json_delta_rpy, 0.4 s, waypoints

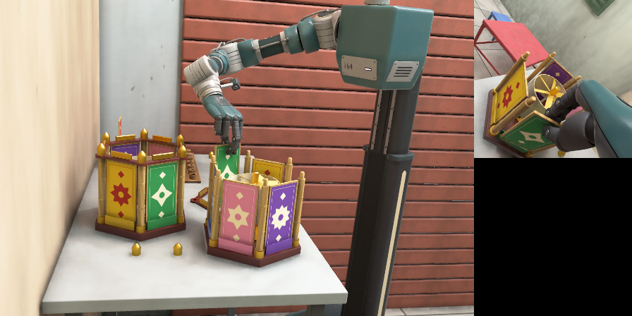R 496 -7 198, 4 18 -98, -14 98 18, 0, tips 15 39 124, 24 52 126, 6 54 125, -10 43 56, -22 42 51. Base. Camera 1097 987 514, -51 -81 -28, -86 51 7

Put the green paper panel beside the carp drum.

{"arm": {"position": {"x": 0.6, "y": 4.2, "z": 0.3}, "rotation": {"roll": 0.1, "pitch": 0.0, "yaw": -1.6}, "thumb": {"thumb_x": 2.7, "thumb_y": 15.1, "thumb_z": -5.7}, "index": {"index_x": -2.3, "index_y": -8.4, "index_z": -3.9}, "middle": {"middle_x": -1.1, "middle_y": -6.2, "middle_z": -3.0}, "ring": {"ring_x": -0.1, "ring_y": 0.2, "ring_z": -0.1}, "little": {"little_x": 0.4, "little_y": 0.0, "little_z": -0.1}}, "base": {"forward": 0.1, "left": 0.1, "turn_left": 0.0}}
